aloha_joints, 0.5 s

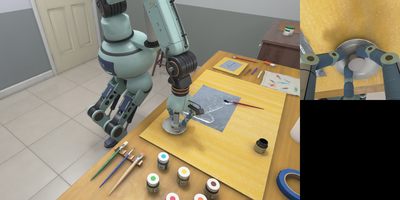R joints -76 53 92 -11 31 120, 70 545 708, -6 4 -100, 81 -58 -8, 28, tips 0 -19 145, 22 9 146, -22 9 146. Torso joints 204. Camera 534 849 1221, -57 -57 -60, -72 70 2
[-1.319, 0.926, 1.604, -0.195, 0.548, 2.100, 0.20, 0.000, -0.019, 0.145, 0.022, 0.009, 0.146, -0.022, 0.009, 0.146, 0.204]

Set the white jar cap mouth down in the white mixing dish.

[-1.266, 0.884, 1.697, 0.047, 0.399, 1.941, 0.37, 0.000, -0.035, 0.147, 0.031, 0.018, 0.147, -0.031, 0.018, 0.147, 0.204]
